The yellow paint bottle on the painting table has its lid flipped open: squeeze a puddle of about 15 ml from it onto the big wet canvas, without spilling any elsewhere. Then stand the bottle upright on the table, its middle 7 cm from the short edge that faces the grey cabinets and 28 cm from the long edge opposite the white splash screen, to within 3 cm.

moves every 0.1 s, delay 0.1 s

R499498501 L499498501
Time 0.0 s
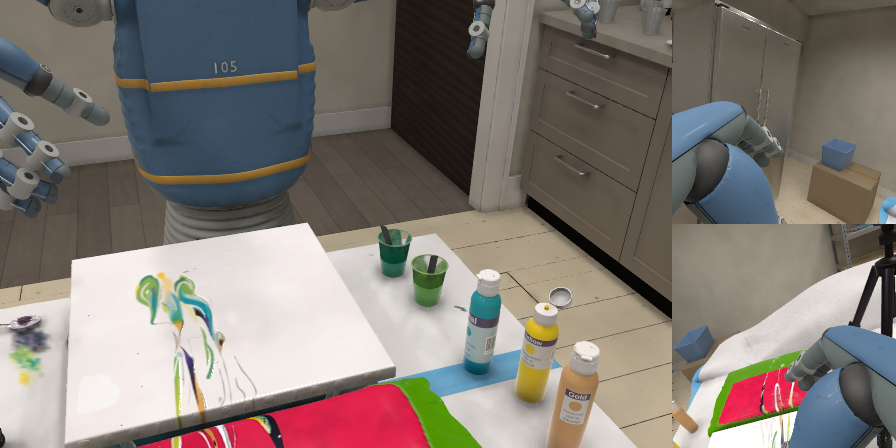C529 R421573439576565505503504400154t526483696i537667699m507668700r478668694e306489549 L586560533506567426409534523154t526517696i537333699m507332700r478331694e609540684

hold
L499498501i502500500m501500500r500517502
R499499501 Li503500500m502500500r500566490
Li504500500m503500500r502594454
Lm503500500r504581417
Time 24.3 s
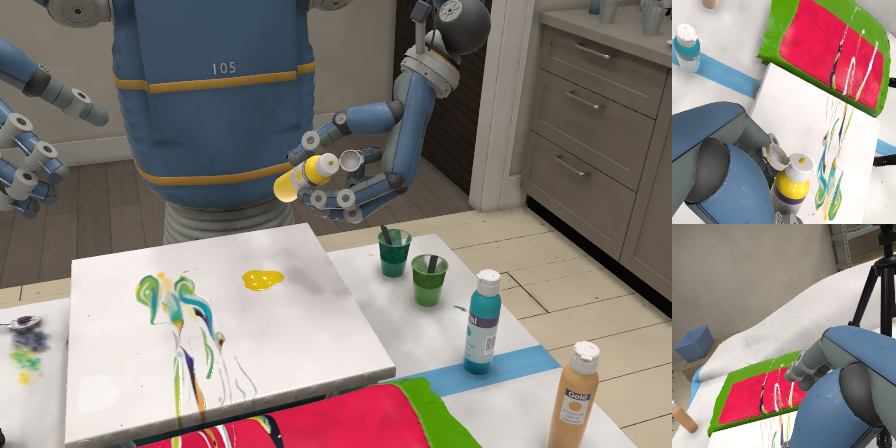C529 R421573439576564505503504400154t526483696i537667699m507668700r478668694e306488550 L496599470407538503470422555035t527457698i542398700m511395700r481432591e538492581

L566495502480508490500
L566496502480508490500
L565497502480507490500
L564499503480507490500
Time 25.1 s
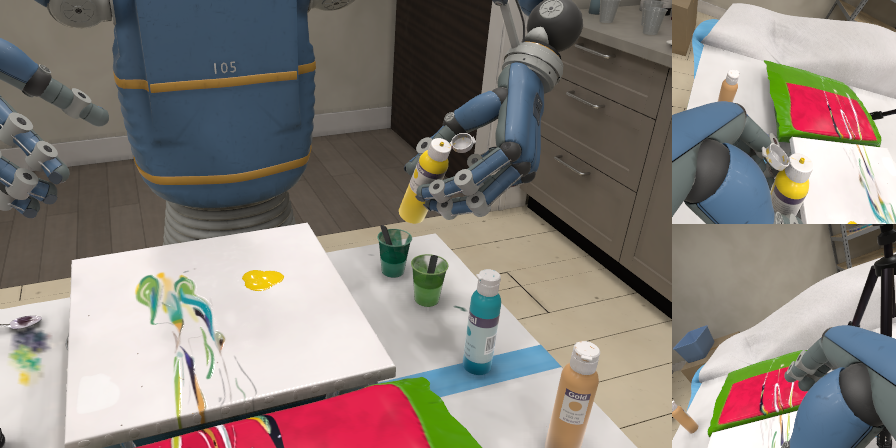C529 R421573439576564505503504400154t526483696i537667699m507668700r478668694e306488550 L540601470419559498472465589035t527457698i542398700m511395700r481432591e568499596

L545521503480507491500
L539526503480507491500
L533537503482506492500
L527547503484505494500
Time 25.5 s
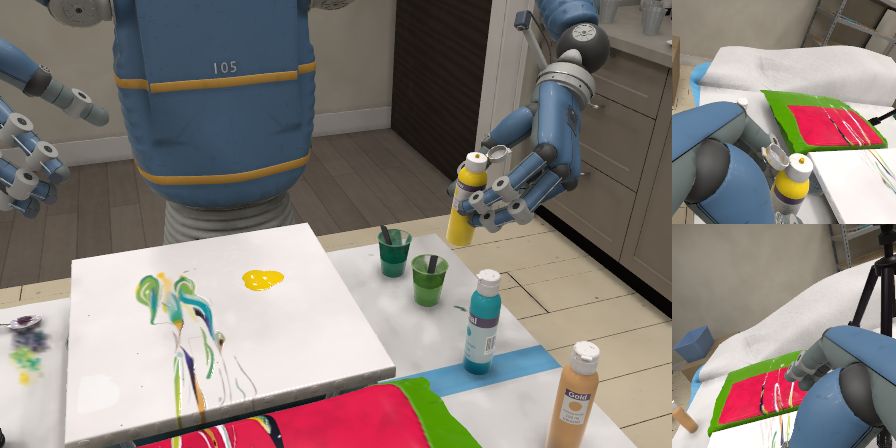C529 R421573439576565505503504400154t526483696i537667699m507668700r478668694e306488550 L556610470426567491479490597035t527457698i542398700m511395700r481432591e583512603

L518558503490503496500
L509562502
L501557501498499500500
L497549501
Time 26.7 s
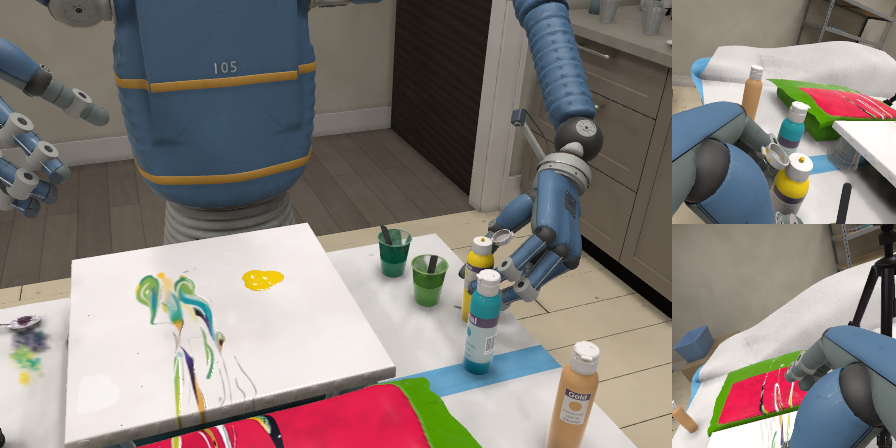C529 R421573439576565505503504400154t526483696i537667699m507668700r478668694e306488550 L562645470429569485482503598035t527457698i542398700m511395700r481432591e593544603

Lt500495499i500502500m500503499
Lt500498500i500501500m500501500
Lt500501500i500499500m500499500
Lt500502500i500498500m500498500
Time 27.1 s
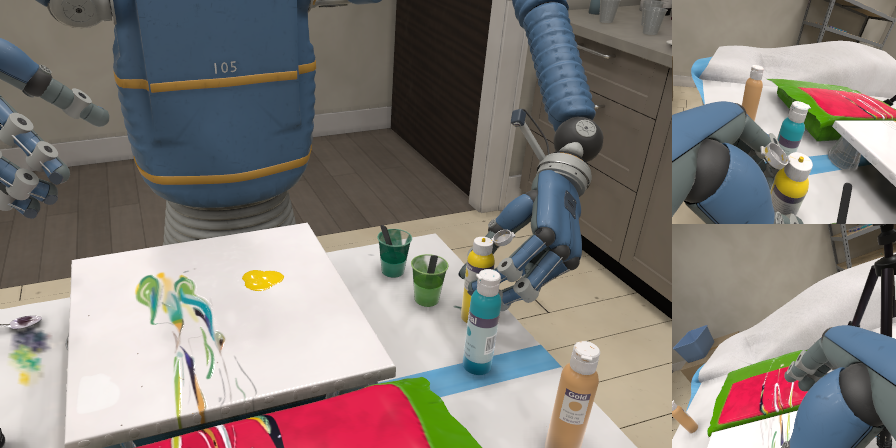C529 R421573439576565505503504400154t526483696i537667699m507668700r478668694e306488550 L562645470429569485482503598035t527458699i542398700m511395700r481432591e593544603

Lt500503500i500496500m500496500
Lt500504500i500495500m500496500
Lt500508500i500489500m500491500r500502506
Lt500505500r500502508
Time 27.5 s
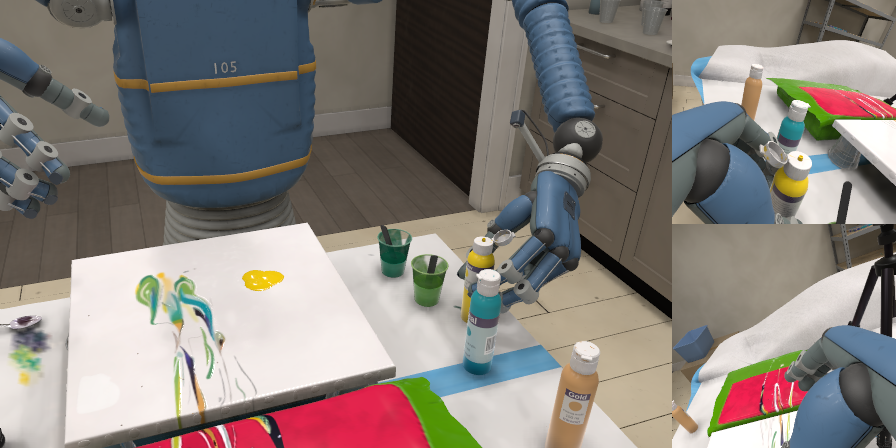C529 R421573439576565505503504400154t526483696i537667699m507668700r478668694e306488550 L562646470429569485482503598044t527461699i542393700m511391700r481432592e593545603

Lm500496499r500501509
Lr500501508
Lr500502507
hold
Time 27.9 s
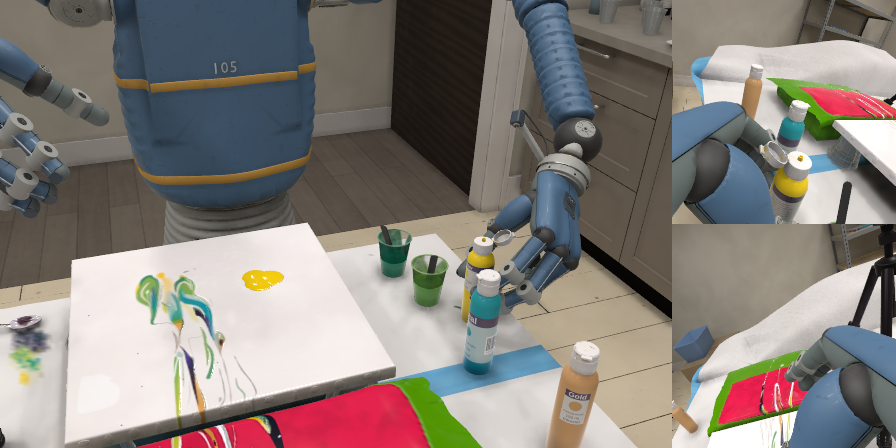C529 R421573439576565505503504400154t526483696i537667699m507668700r478668694e306488550 L562646470429569485482503598055t527466699i542385700m511385699r481434603e593544603

L501497502t500499499
L506492503
L513486504
L523476506
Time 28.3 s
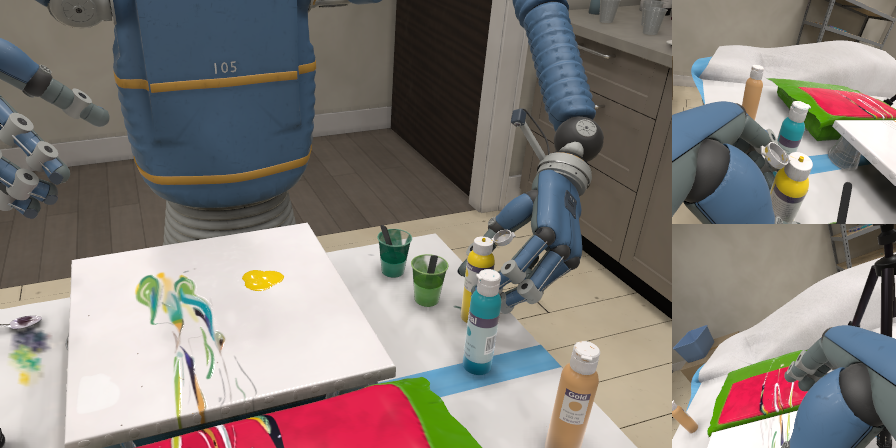C529 R421573439576565505503504400154t526483696i537667699m507668700r478668694e306488550 L563645470429569485482503598054t527465698i542385700m511385699r481436606e593544603

L532467507
L538457508
L540452509
L538449509
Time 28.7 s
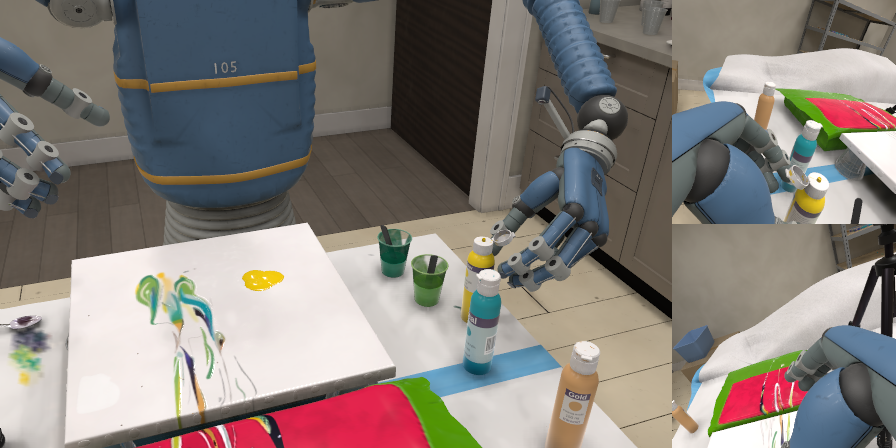C529 R421573439576565505503504400154t526483696i537667699m507668700r478668694e306488550 L574634472429569485482503598054t527465698i542385700m511385699r481436606e594539606

L535449508
L527456507
L519466505
L509480503
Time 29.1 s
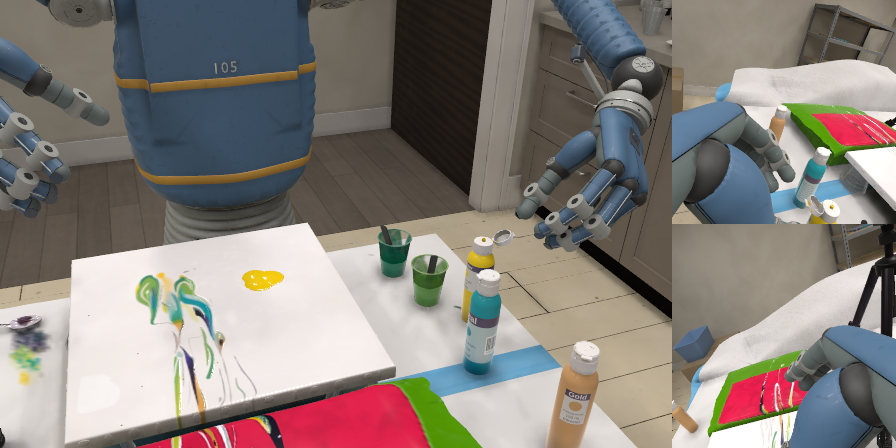C529 R421573439576565505503504400154t526483696i537667699m507668700r478668694e306488550 L585618475429569485482503598054t527465698i542385700m511385699r481436606e595532610

hold
hold
L499498501
hold
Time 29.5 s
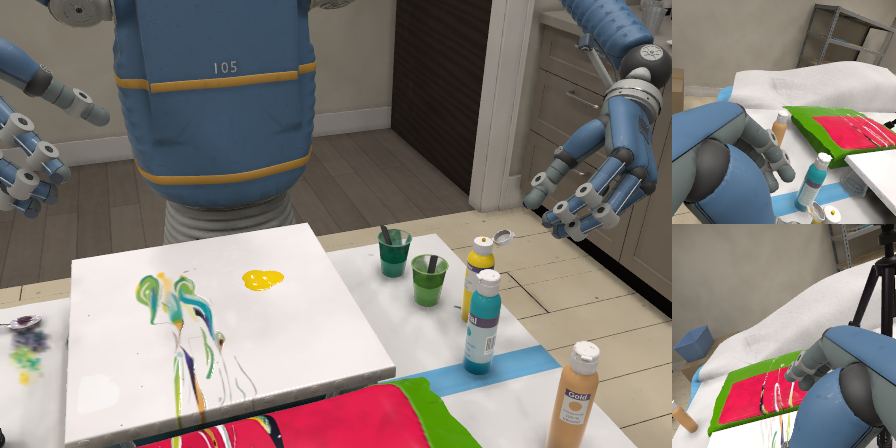C529 R421573439576565505503504400154t526483696i537667699m507668700r478668694e306488550 L587615475429569485482502598054t527465698i542385700m511385699r481436606e594530610

hold
hold
hold
L498497501
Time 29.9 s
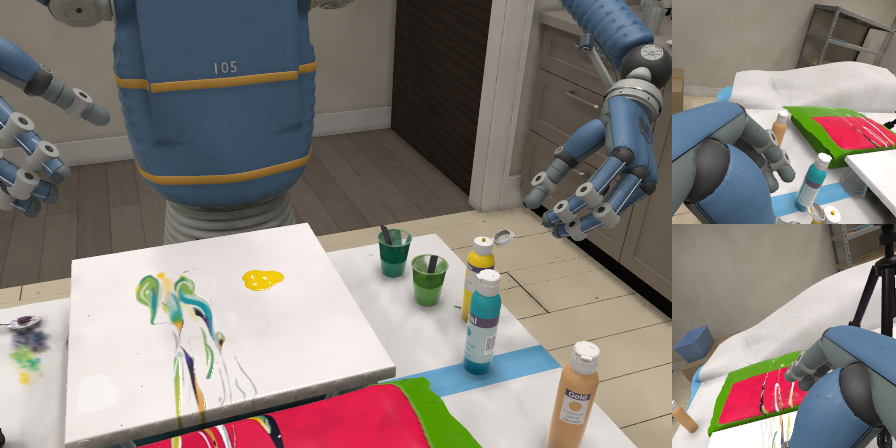C529 R421573439576565505503504400154t526483696i537667699m507668700r478668694e306488550 L587615475429569485482503598054t527465698i542385700m511385699r481436606e594530610

hold
hold
hold
hold
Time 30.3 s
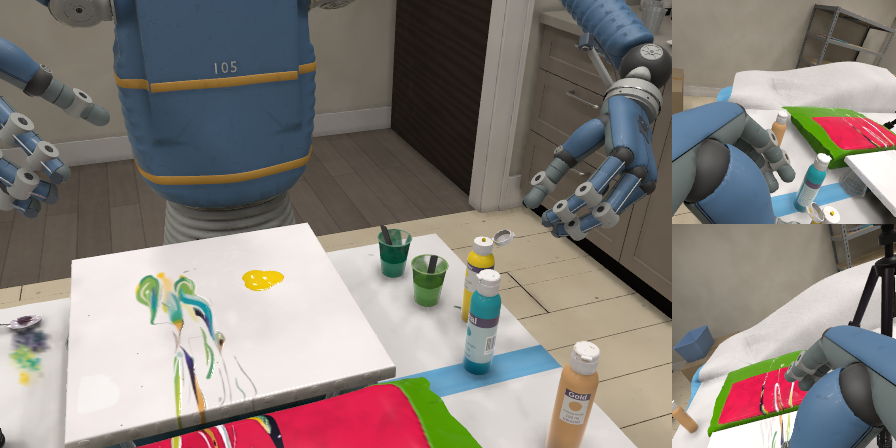C529 R421573439576565505503504400154t526483696i537667699m507668700r478668694e306488550 L587615475429569485482503598054t527465698i542385700m511385699r481436606e594530610

hold
hold
hold
hold
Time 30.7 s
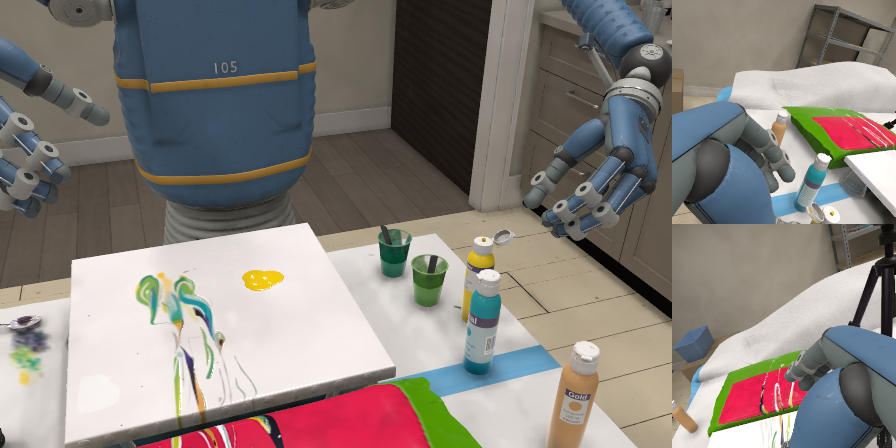C529 R421573439576565505503504400154t526483696i537667699m507668700r478668694e306488550 L587615475429569485482503598054t527465698i542385700m511385699r481436606e594530610

hold
hold
hold
hold
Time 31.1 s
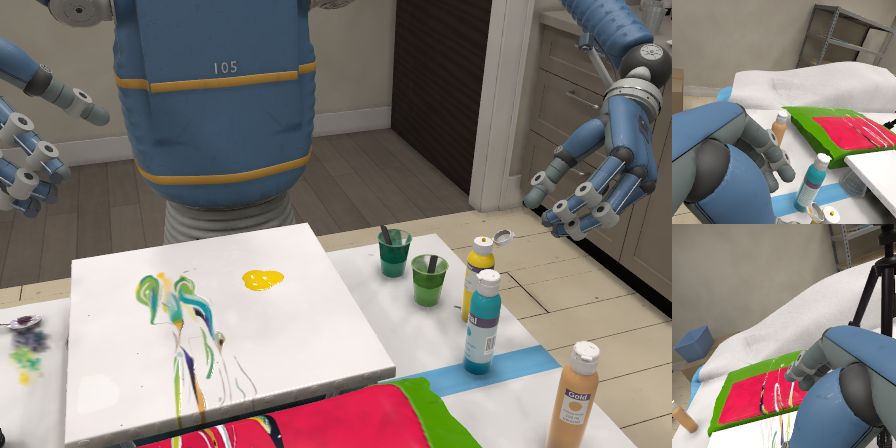C529 R421573439576565505503504400154t526483696i537667699m507668700r478668694e306488550 L587615475429569485482503598054t527465698i542385700m511385699r481436606e594530610

hold
hold
hold
hold
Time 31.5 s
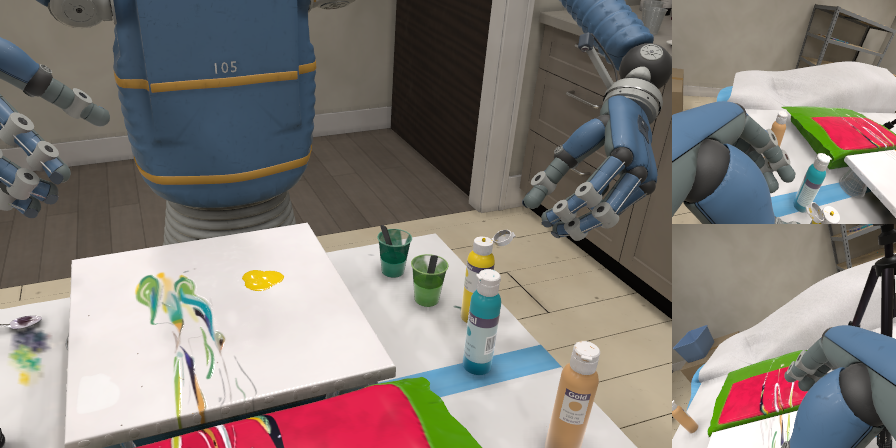C529 R421573439576565505503504400154t526483696i537667699m507668700r478668694e306488550 L587615475429569485482503598054t527465698i542385700m511385699r481436606e594530610

done
